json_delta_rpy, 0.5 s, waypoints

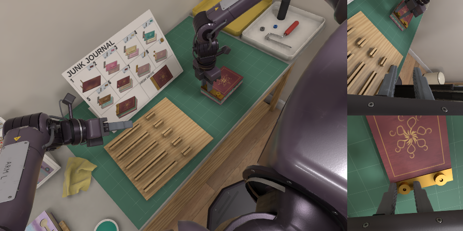R 472 -236 57, 0 1 -100, -96 26 1, 27. L 496 133 250, -32 -76 -57, -71 -21 67, 26. Base. Camera 118 250 831, 41 -33 -85, -77 -63 -13

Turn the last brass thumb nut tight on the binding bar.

{"right": {"position": {"x": 0.1, "y": 0.2, "z": -3.5}, "rotation": {"roll": 0.0, "pitch": 0.0, "yaw": -1.0}, "grip": 0.00}}
